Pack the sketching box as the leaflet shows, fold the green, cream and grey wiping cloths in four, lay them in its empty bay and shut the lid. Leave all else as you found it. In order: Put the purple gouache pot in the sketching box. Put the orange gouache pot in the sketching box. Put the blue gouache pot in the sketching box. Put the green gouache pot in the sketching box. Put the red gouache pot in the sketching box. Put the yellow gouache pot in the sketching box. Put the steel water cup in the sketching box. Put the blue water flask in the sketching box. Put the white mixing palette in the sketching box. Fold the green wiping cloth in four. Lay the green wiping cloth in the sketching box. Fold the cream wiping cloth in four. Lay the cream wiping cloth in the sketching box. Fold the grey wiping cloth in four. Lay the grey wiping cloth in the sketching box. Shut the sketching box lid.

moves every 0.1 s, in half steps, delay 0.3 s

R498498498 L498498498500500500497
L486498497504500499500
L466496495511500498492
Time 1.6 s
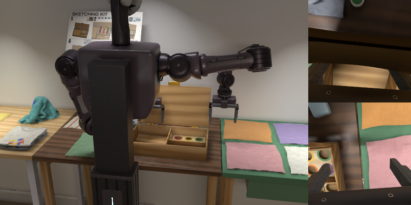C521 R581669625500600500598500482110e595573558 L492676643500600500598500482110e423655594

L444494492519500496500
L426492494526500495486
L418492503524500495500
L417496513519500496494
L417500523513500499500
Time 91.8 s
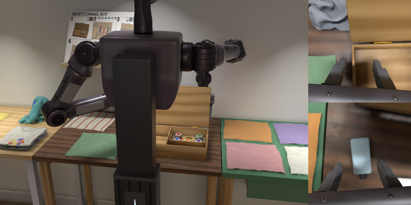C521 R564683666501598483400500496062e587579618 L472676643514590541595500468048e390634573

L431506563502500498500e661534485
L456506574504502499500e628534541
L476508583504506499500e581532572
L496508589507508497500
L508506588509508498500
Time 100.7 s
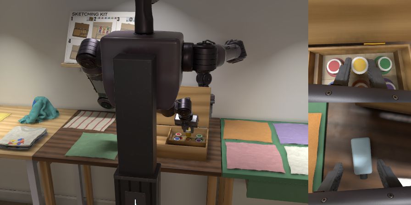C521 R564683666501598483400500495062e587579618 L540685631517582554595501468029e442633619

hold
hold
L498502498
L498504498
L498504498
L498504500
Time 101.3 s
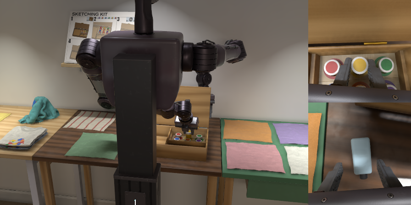C521 R564683666501598483400500495062e587579618 L541688632518582554595500468029e442634618

hold
L498500500
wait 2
L498500498
L498504498
L498508498
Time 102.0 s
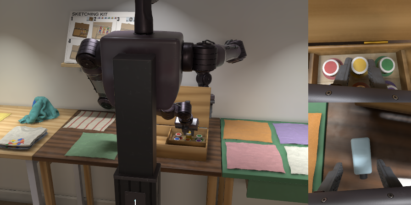C521 R564683666501598483400500495062e587579618 L541689632518582554595500468029e442634618

L498510500
L498510500
L498510500
L498508500
L498504500
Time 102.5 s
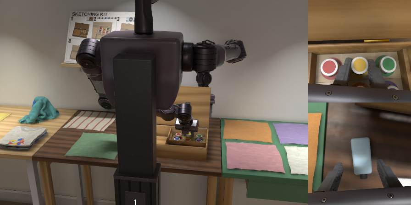C521 R564683666501598483400500495062e587579618 L541692632518582554595500468029e443634618

hold
hold
L498500500502500500510
L498500500502500500507
hold
hold
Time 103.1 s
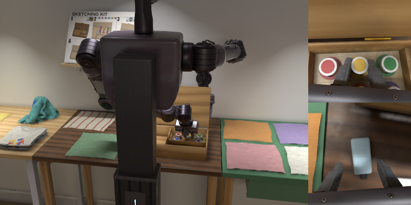C521 R564683666501598483400500495062e587579618 L541693632518582554595500468029e443634618

hold
hold
L498492498
L498484498
L496466497
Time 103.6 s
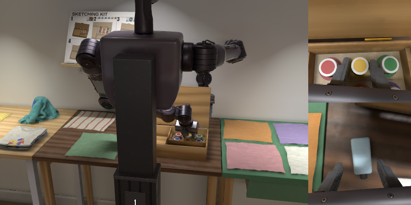C521 R564683667501598483400500495062e587579618 L541693632518582555595501468036e443634618

L496440497
L498442500
L498470500
hold
hold
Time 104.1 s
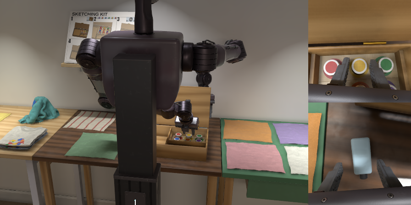C521 R564683666501598483400500495062e587579618 L541686632518582555595500468036e442633619

L459492500498500500508
L418486501494500501517
L401486504494500501500
L403486504495500503525
L407486507495498503500
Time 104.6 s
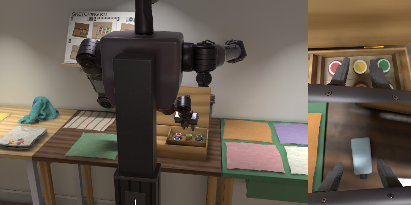C521 R564683666501598483400500495062e587579618 L540682632518582554595500468036e439633620

L409490507493498503504
L408492511
L405494515496500501500
L405496517
L406496517498500502500
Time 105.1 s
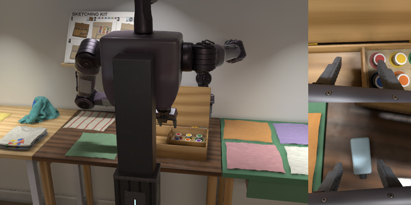C521 R564683667501598483400500495062e587579618 L514678634516585549595500469066e413633616

L410496522
L412498522498500502500
L420496522
L424498521
L429498528
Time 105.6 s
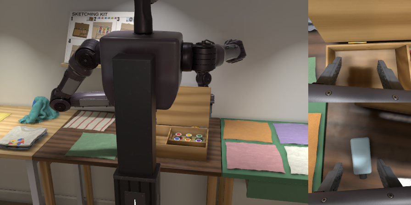C521 R564683667501598483400500495062e587579618 L486677639516587546595500468066e388628599

L429500534500500502500e564526362
L428500542e600536384
L427502554500500502500e632546428
L435506566500502500500e643552481
L457506577502502500500e617548535
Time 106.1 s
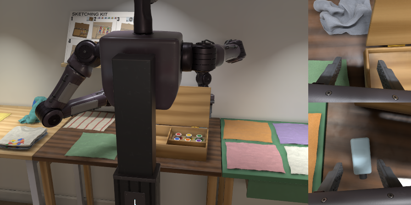C521 R564683666501598483400500496062e587579618 L465676647516588545594500467066e390632561

L480506586502502500500e571538572
L499506590504502499500e523526587
L512504590506500499500
L516506589506500499500
L518506590507500497500
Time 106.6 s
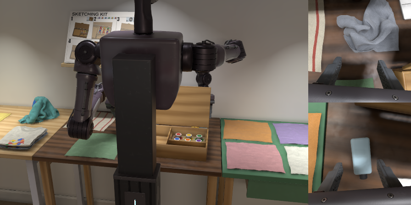C521 R564683666501598483400500495062e586579618 L452678663517588545594500466066e421643559

L520510590507498497500
L519514586506498499500
L521516574
L522516560502500498500
L517514545502500498500
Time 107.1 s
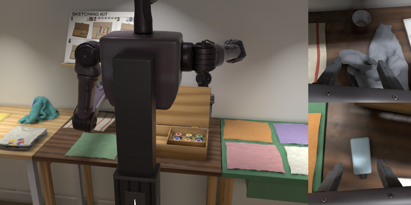C521 R564683667501598483400500495062e587579618 L457681692519585549594500465066e419645582

L512510529
L506504511502500500500
hold
L498498498
hold
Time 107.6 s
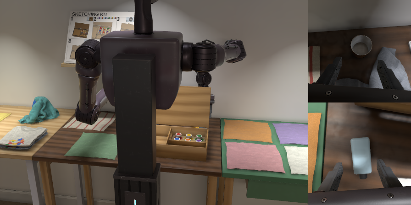C521 R564683667501598483400500495062e587579618 L462685707519584551594500465066e420643596

L502502502
L505510513
L509518526
L513524533
L513526533
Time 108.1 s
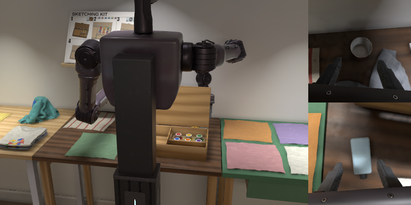C521 R564683666501598483400500495062e587579618 L462685708519584551594500465066e420643597

L511522527
L507516516
L503506507
hold
hold
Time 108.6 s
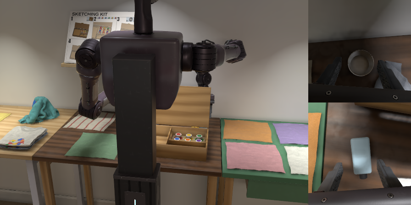C521 R564683667501598483400500495062e587579618 L465692717519584551594500465066e422641605

L498498498500500500496
hold
L500498498
hold
L500498498500500500496
L498498498
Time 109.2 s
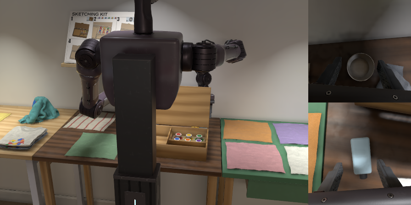C521 R564683667501598483400500495062e587579618 L466693718519584551594500465066e422640606

L498498498500500500496
hold
L498498498502500498496
hold
L498498498500500500496
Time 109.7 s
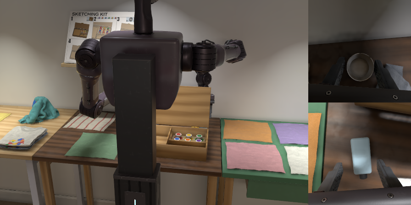C521 R564683667501598483400500495062e587579618 L466693718519584551594500465053e423640606

hold
L500500498500500500496
hold
hold
hold
hold
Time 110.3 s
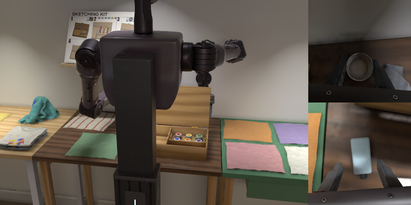C521 R564683667501598483400500495062e587579618 L466693718519584551594500465045e422640606

L494480491
L490458481
L480446467
L470446449
L461460433500502500500
L459478424500504500500
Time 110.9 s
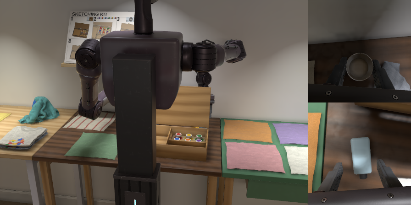C521 R564683667501598483400500495062e587579618 L465689716519584551594500465045e422641604

L462486420500504500506
L466488417500504500500
L475486413498502502500
L484484411494498501500
L490482410491498502500
